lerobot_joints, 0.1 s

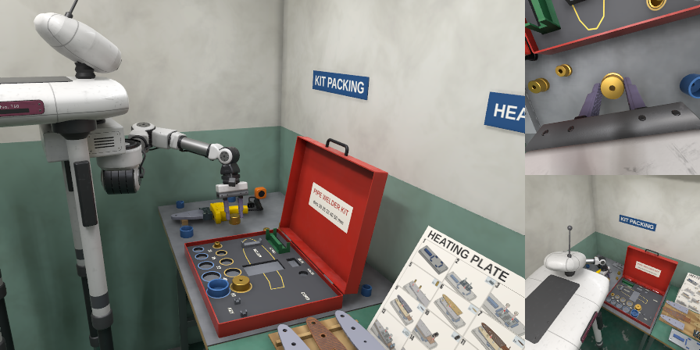R joints -69 99 94 125 75 71 47, 626 -8 75, -3 -25 -97, -98 17 -1, 39. Torso joints 585. Base. Camera -6 -1250 676, 49 82 -30, 86 -51 1
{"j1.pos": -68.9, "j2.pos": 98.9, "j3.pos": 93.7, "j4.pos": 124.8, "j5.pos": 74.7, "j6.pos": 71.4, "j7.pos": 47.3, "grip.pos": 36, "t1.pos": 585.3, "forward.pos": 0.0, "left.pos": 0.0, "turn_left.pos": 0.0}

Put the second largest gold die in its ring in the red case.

{"j1.pos": -65.2, "j2.pos": 100.8, "j3.pos": 91.5, "j4.pos": 129.4, "j5.pos": 73.8, "j6.pos": 70.1, "j7.pos": 38.7, "grip.pos": 0, "t1.pos": 585.3, "forward.pos": 0.0, "left.pos": 0.0, "turn_left.pos": 0.0}
